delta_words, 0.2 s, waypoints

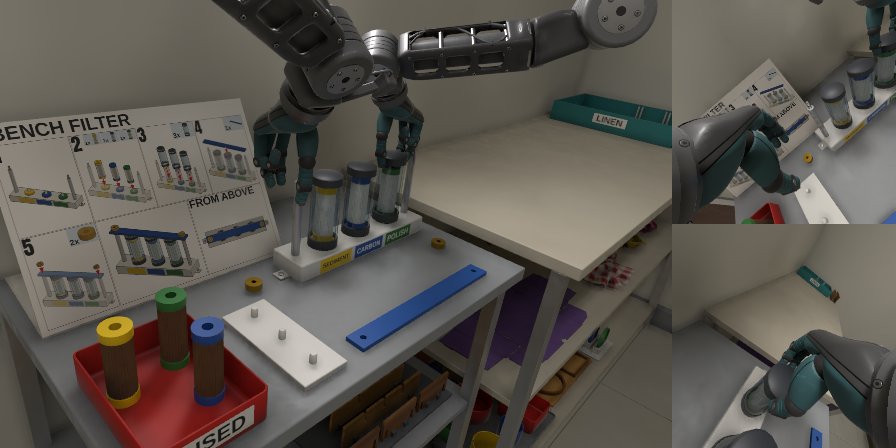R 140 314 966, 0 100 1, 68 -1 73, 51, tips 15 13 124, 24 79 125, 6 79 125, -10 42 56. L -44 269 662, 1 100 1, 57 0 -82, 54, tips 15 -12 124, 24 -81 125, 6 -81 125, -10 -40 66. Base. Camera 487, 4 44 90, 100 -9 0

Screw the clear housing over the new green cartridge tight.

R right 0 tipaway 0 open 2t500498500i500502500m500502500r500500501 L right 0 tipaway 0 open 1t500500500i500500500m500500500r500500500 B500500500
